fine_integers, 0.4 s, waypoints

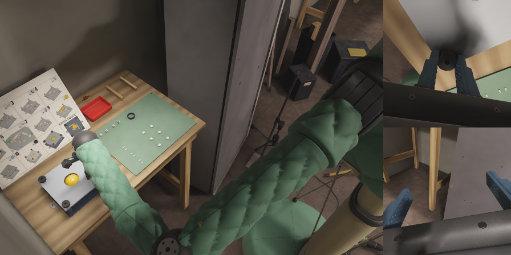R 243 -120 693, 80 58 -14, 59 -73 34, 110. L 635 708 938, 1 0 -100, 81 -58 0, 25. Base. Camera -18 894 1983, 44 -45 -78, -69 -72 3
24303,-11980,69302,-19821,-10626,-19264,11000,63513,70829,93833,27955,14319,96,2496,0,0,0

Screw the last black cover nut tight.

24310,-11973,69296,-19825,-10624,-19258,11000,63468,70810,93826,27918,14387,67,3996,-2,3,0
